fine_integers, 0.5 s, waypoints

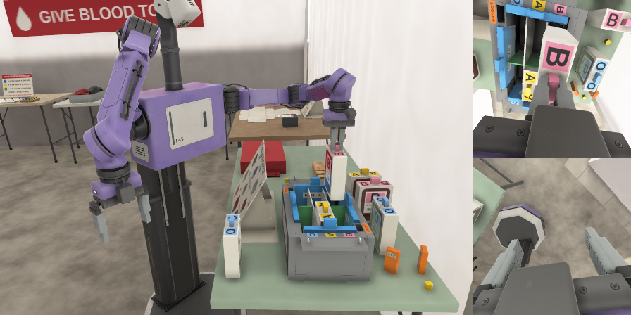R 375 -405 323, 0 0 -100, 0 -100 0, 94. L 537 288 357, 0 0 -100, 77 64 0, 14. Base. Camera 1016 -671 724, -66 66 -36, 72 69 -5
37467,-40548,32323,-31413,-6,-3,9400,53733,28791,35707,13417,28404,18,1366,0,0,0

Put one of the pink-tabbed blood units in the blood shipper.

37400,-40561,32343,-31409,-4,-18,9400,53613,28861,25194,13428,28436,19,0,4,-1,-2
